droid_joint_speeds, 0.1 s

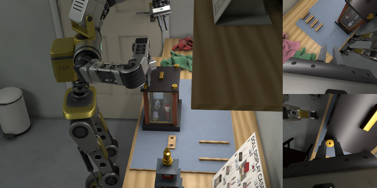R joints 110 50 -97 133 -75 87 149, 305 -152 271, 0 0 -100, 92 39 0, 23. L joints 129 67 -119 92 128 -78 128, 464 302 356, 15 -47 -87, -95 -30 0, 20. Torso joints 465. Base. Camera 217 -1664 1186, 4 84 -54, 99 -8 -6

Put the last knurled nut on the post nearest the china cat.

[0.00, 0.00, 0.00, 0.00, 0.00, 0.00, 0.00, 1.00, 0.00, 0.00, 0.00, 0.00, 0.00, 0.00, 0.00, 0.82, 0.000, 0.000, 0.000, 0.00]
